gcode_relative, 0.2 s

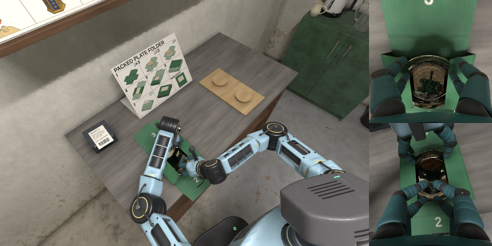R 456 64 890, 63 16 -76, 8 -99 -15, 7, tips 18 -12 131, 19 12 132, -19 13 131, -19 -14 131. L 577 82 862, 10 2 -99, 19 -98 0, 90, tips 19 53 131, 19 -52 131, -19 -52 132, -19 50 132. Base. Camera 146 249 1745, 48 -28 -83, -51 -86 0

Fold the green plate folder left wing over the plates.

T1 G91 G1 X-22.2 Y-2.0 Z0.0 A4.9 B4.1 C-4.1 S4.2
T1 M100 (thumb) 0.0 0.3 0.0
T1 M100 (middle) 0.0 -0.1 0.0
T1 M100 (ring) 0.0 0.6 0.0
T2 G91 G1 X0.0 Y0.0 Z0.0 A0.0 B0.0 C0.0 S89.9
T2 M100 (middle) 0.0 -1.5 -0.8
T2 M100 (ring) 0.0 2.4 -1.1
